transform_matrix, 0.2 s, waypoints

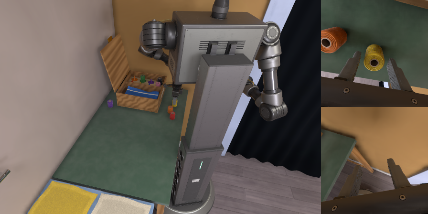R 340 -249 188, 68 13 -72, 20 -98 2, 50. L 344 46 49, 0 0 -100, 93 -37 0, 52. Base. Camera -757 387 969, 74 -16 -65, -16 -99 6
right matrix: 0.700 0.202 0.685 0.340 0.156 -0.979 0.130 -0.249 0.697 0.016 -0.717 0.188; gripper: 0.050
left matrix: 0.368 0.930 0.001 0.344 0.930 -0.368 0.001 0.046 0.002 0.001 -1.000 0.049; gripper: 0.052
base: 0.000 0.000 0.000

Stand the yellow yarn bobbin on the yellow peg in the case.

right matrix: 0.700 0.202 0.685 0.340 0.156 -0.979 0.129 -0.248 0.697 0.016 -0.717 0.188
left matrix: 0.368 0.930 0.002 0.345 0.930 -0.368 0.000 0.046 0.001 0.002 -1.000 0.044
